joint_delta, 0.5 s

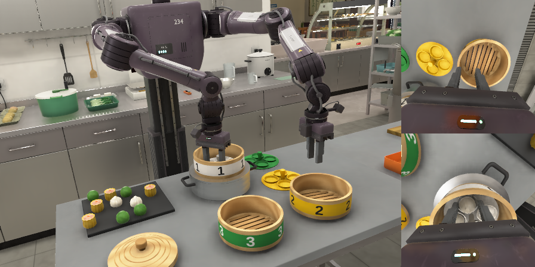R joints 82 6 -114 85 -64 -6 44, 421 18 104, 0 0 -100, -82 -57 0, 47. L joints 89 24 -123 51 -62 20 26, 617 278 143, 0 -1 -100, 100 -10 0, 33. Torso joints 881. Base. Camera 1375 -390 584, -88 34 -33, 38 92 -8

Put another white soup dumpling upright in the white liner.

R546538537570454518524500 L500500500501500499501500 B500500500
